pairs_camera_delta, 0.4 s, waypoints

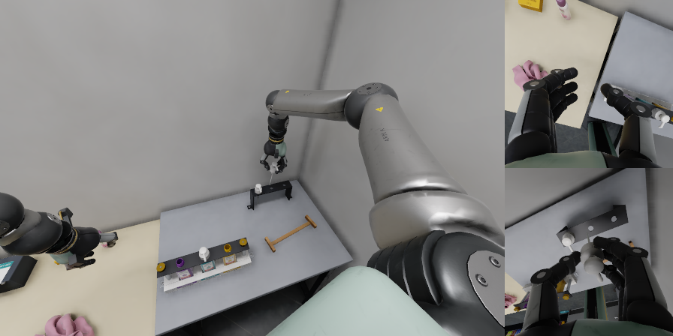R 91 -3 839, -1 73 68, 100 0 1, 29, tips 0 -20 144, 23 15 145, 0 27 148, -23 15 145. L -448 237 550, -17 49 85, 85 -37 38, 35, tips 0 28 144, 23 -25 147, 0 -25 146, -23 -25 146. Base. Camera 1660, 0 -75 -66

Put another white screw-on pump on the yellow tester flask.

R: position x=-38 y=+6 z=-83 rotation rx=+11.8 ry=-2.4 rz=+2.8 grip=-15 thumb thumb_x=+0 thumb_y=+6 thumb_z=-1 index index_x=+0 index_y=+1 index_z=+0 middle middle_x=+0 middle_y=-14 middle_z=-4 ring ring_x=+0 ring_y=+1 ring_z=+0 | L: position x=+1 y=+0 z=-1 grip=+1 thumb thumb_x=+0 thumb_y=+0 thumb_z=+0 index index_x=+0 index_y=+0 index_z=+0 middle middle_x=+0 middle_y=+0 middle_z=+0 ring ring_x=+0 ring_y=+0 ring_z=+0 | base forward=+0 left=+0 turn_left=+0.0
